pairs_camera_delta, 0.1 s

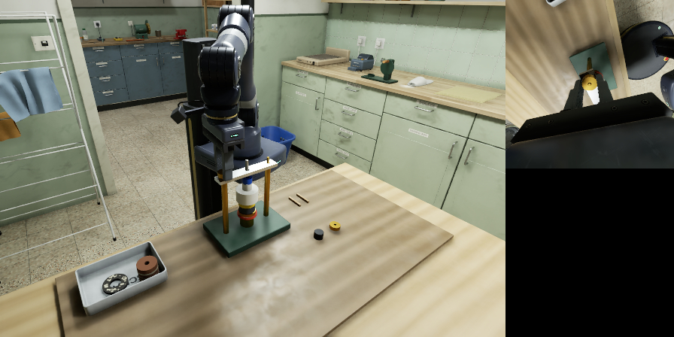R -64 6 682, -1 87 49, -49 -43 76, 27. Base. Camera 1360, 1 -88 -48

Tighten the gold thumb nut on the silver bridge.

position x=+0 y=+0 z=+1 rotation rx=-0.4 ry=+22.0 rz=+12.3 grip=-10 | base forward=+0 left=+0 turn_left=+0.0
